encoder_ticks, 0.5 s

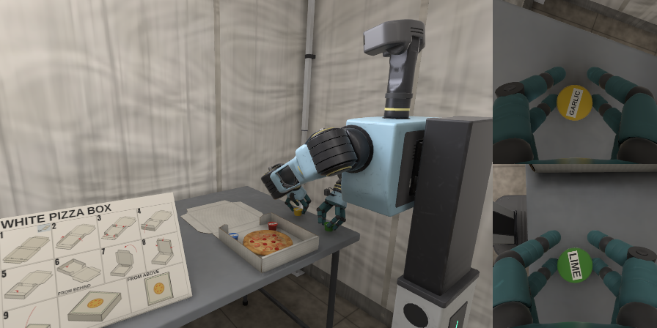R joints 16 55 -46 125 66 -68 50, 338 -113 50, 0 47 -88, 100 0 0, 28, tips 19 -23 131, 19 21 130, -19 27 132, -19 -27 132. L joints 58 -5 -73 55 61 -58 74, 528 -148 48, 16 -44 -88, -94 -34 0, 22, tips 18 20 130, 19 -17 130, -19 -27 131, -19 26 131. Torso joints 734. Base. Camera -355 780 548, 80 -56 -23, -57 -82 1
2235,2672,1524,3467,2796,1272,2618,28,19,-23,131,19,21,130,-19,27,132,-19,-27,132,2704,1996,1213,2671,2739,1383,2885,22,18,20,130,19,-17,130,-19,-27,131,-19,26,131,734,0,0,2048

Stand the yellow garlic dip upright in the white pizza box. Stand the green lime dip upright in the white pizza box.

2277,2694,1565,3533,2853,1208,2669,31,19,-24,132,19,24,132,-19,22,131,-19,-21,131,2754,2024,1221,2752,2760,1319,2936,32,18,24,131,19,-24,132,-19,-21,131,-19,22,131,734,0,0,2048
